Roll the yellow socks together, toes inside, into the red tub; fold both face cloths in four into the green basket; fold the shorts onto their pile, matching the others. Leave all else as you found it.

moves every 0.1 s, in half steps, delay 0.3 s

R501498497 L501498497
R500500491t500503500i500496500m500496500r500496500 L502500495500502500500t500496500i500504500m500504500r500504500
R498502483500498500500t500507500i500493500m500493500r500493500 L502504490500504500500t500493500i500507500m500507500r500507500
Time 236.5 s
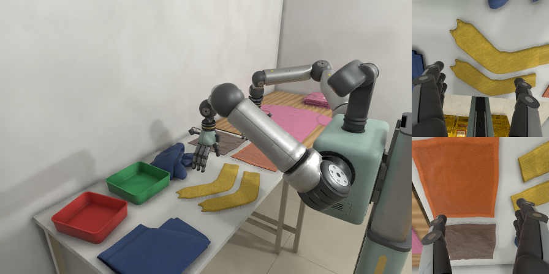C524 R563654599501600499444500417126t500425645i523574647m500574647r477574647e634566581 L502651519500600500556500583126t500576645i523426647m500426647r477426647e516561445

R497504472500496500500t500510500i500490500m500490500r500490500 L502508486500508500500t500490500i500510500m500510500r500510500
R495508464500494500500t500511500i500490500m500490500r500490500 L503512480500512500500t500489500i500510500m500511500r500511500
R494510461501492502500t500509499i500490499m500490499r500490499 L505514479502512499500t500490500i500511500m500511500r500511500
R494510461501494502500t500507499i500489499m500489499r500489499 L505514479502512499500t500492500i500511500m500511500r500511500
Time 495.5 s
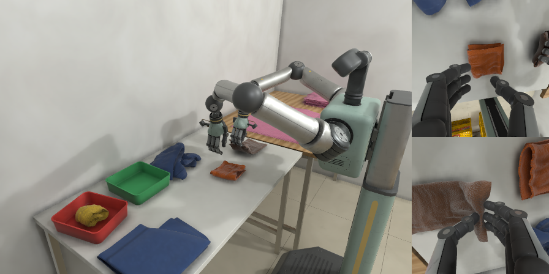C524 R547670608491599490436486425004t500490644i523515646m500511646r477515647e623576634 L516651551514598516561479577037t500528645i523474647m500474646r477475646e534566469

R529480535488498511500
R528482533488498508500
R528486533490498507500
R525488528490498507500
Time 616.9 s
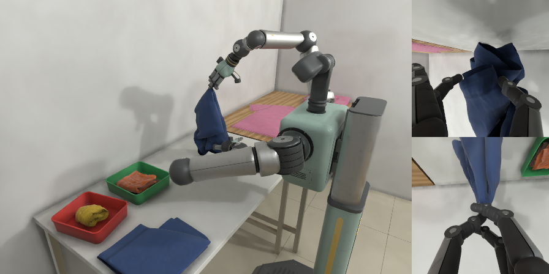C524 R509587593449579535444500417000t500502642i523492641m500517650r477488640e615535593 L522664582472532590405500470067t500543645i523399631m500458646r477400632e481631463

hold
hold
hold
hold
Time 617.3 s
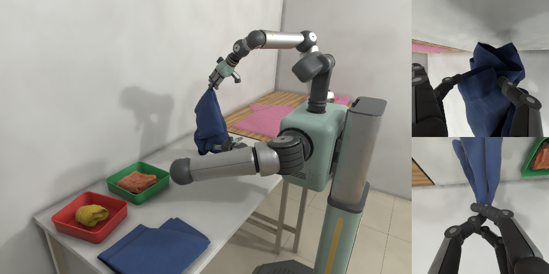C524 R509587593449579535444500417000t500502642i523492641m500517650r477488640e615535593 L521664582471532590405500470067t500543645i523399631m500458646r477400632e481631463

hold
hold
hold
hold
hold
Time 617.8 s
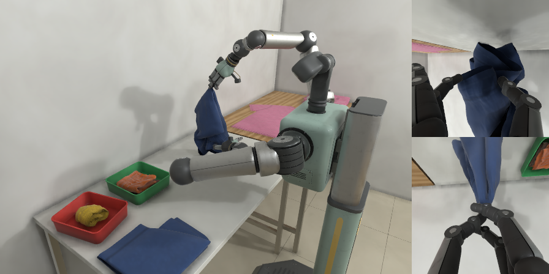C524 R509587593449579535444500417000t500502642i523492641m500517650r477488640e615535593 L521664582471532590405500470067t500543645i523399631m500458646r477400632e481630463

hold
hold
hold
hold
L499498498503506501500t500499500i500498498m500501500
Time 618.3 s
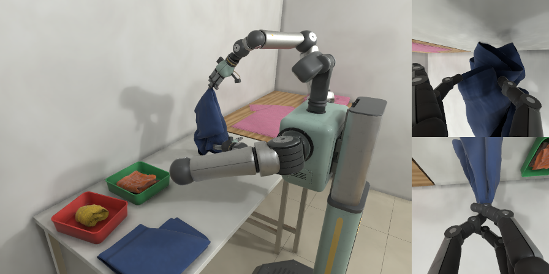C524 R509587593449579535444500417000t500502642i523492641m500517650r477488640e615535593 L521664582471532590405500470067t500543645i523399631m500458646r477400632e481630463

L495500498503512501500t500495500m500505500
L492500497501516502500
L494498496500516500500m500505500
L495498498500516500500t500495500m500505500
L493498499501516502500t500495500m500505500
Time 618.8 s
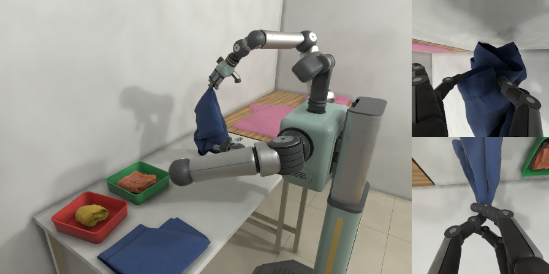C524 R509587593449579535444500417000t500502642i523492641m500517650r477488640e615535593 L520664582478530593403500477061t500540645i523400632m500462646r477400632e480629458

L493500499503516501500t500495500m500505500
L494500496502516499500t500495500m500505500
L495498498500512500500t500495500m500505500
L496498502t500494500m500505500
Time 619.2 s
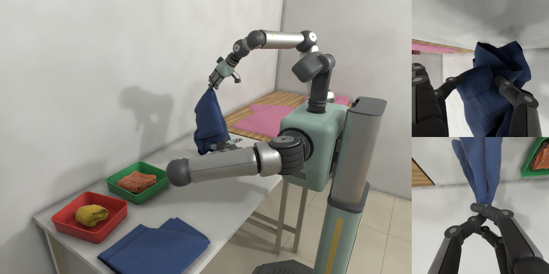C524 R509587593449579535444500417000t500502642i523492641m500517650r477488640e615535593 L519664582489529595401500489051t500535645i523400632m500467646r477400632e479626452

L500498504500502500500t500494500m500505500
L502498504500504500500t500494499m500505500
L501500502500504500500t500494499m500505500
L499500503t500494500m500505500
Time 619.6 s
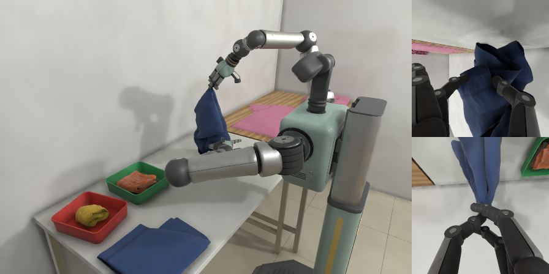C524 R509587593449579535444500417000t500502642i523492641m500517650r477488640e615535593 L518664583495529595400500494042t500531645i523400632m500472647r477400632e479624451

L499498503500502500500t500495500m500505500
L499498503500504500500t500495500m500505500
L497498504t500495500m500505500
L499498503500504500500t500495500m500505500
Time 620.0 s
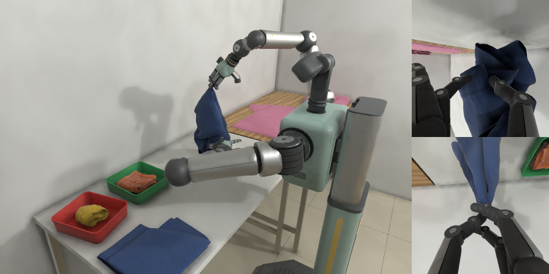C524 R509587593449579535444500417000t500502642i523492641m500517650r477488640e615535593 L517664583497529596400500497030t500525645i523400632m500477647r477401632e479623451

L499498503t500495500m500505500
L499500503500502500500t500495500m500505500
Lt500495500m500505500
Lt500495500m500505500
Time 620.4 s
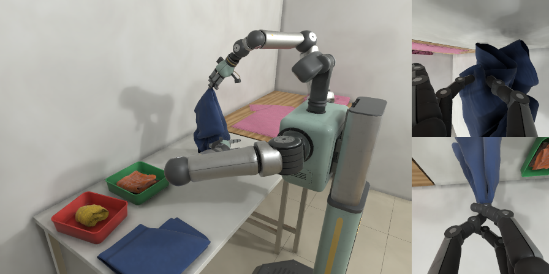C524 R509587593449579535444500417000t500502642i523492641m500517650r477488640e615535593 L517664584500529596400500500020t500519645i523400632m500482647r477401632e479623451

Lt500495500m500505500
Lt500495500m500505500
Lt500495500m500506500
Lt500495500m500506500
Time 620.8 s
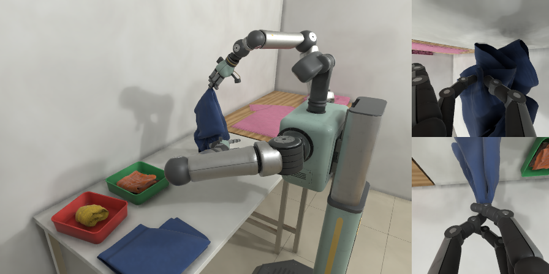C524 R509587593449579535444500417000t500502642i523492641m500517650r477488640e615535593 L516664585500529596400500500009t500514645i523400632m500488647r477400632e479623451

Lt500495500m500506500
Lt500494500m500507499
Lt500495499m500509498
Lt500488494i500498499m500519491r500498498
Lt500478489i500501501m500532481r500501501
